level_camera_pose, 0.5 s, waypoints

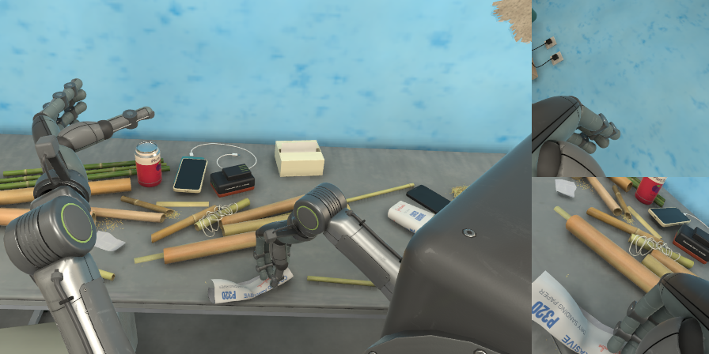R 51 795 772, -3 98 -19, -50 15 85, 15, tips 18 39 148, 25 71 149, 5 71 149, -15 72 145, -33 74 130. L -215 349 679, 50 -15 85, 86 0 -50, 114, tips 18 13 147, 25 -124 148, 5 -124 149, -15 -125 145, -33 -123 122. Camera 1641, 3 57 82, 100 -5 0
R513699443497598481450515585015t500500500i500500500m500500500r500500500l500500500 L446587420550485585586500450114t500500500i500500500m500500500r500500500l500500500

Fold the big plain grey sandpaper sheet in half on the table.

R513707443499598479450518585008t500506498i500496498m500498499r500494500l500494500
